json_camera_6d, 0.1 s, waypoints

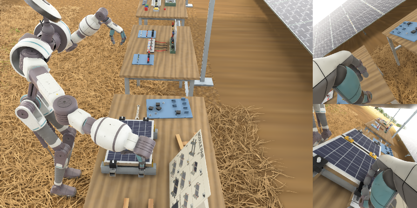R -72 307 1530, -1 82 57, 4 -57 82, 1, tips 24 41 134, 27 71 137, 9 54 92. L -317 -509 2405, -2 82 57, -100 -3 1, 40, tips 21 -28 153, 33 -89 155, 9 -88 155. Base. Camera 1232, 2 -83 -56
{"right": {"position": [-0.072, 0.307, 1.530], "rotation": [-0.999, -0.030, 0.027, 0.039, -0.573, 0.819], "gripper": 0.001, "thumb": [0.024, 0.041, 0.134], "index": [0.027, 0.071, 0.137], "middle": [0.009, 0.054, 0.092]}, "left": {"position": [-0.317, -0.509, 2.405], "rotation": [-0.032, 0.568, -0.823, -0.999, -0.034, 0.015], "gripper": 0.040, "thumb": [0.021, -0.028, 0.153], "index": [0.033, -0.089, 0.155], "middle": [0.009, -0.088, 0.155]}, "base": [0.000, 0.000, 0.000]}

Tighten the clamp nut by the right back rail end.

{"right": {"position": [-0.074, 0.308, 1.529], "rotation": [-0.929, -0.226, 0.294, 0.370, -0.515, 0.773], "gripper": 0.000, "thumb": [0.025, 0.050, 0.129], "index": [0.028, 0.064, 0.132], "middle": [0.009, 0.054, 0.088]}, "left": {"position": [-0.318, -0.508, 2.403], "rotation": [-0.031, 0.568, -0.823, -0.999, -0.033, 0.016], "gripper": 0.040, "thumb": [0.021, -0.028, 0.153], "index": [0.034, -0.089, 0.155], "middle": [0.009, -0.088, 0.155]}, "base": [0.000, 0.000, 0.000]}
